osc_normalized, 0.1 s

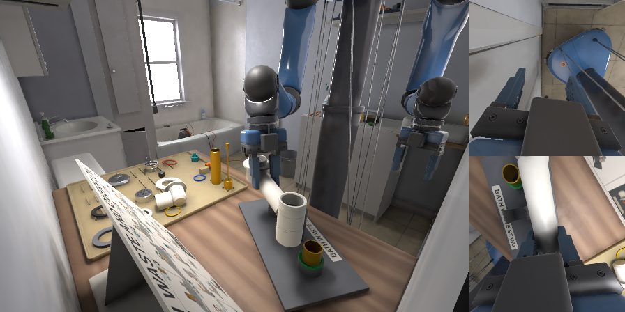R 566 -233 1009, 22 13 -97, 52 -86 0, 37. L 308 154 971, 11 -3 -99, -64 -77 -5, 70. Base. Camera 1018 -164 1268, -88 -28 -39, -30 95 -1

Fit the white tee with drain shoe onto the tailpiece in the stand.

[-0.023, 0.043, -0.013, 0.000, 0.000, 0.000, 1.00, 0.000, 0.000, 0.000, 0.000, 0.000, 0.000, -0.49, 0.000, 0.000, 0.000]
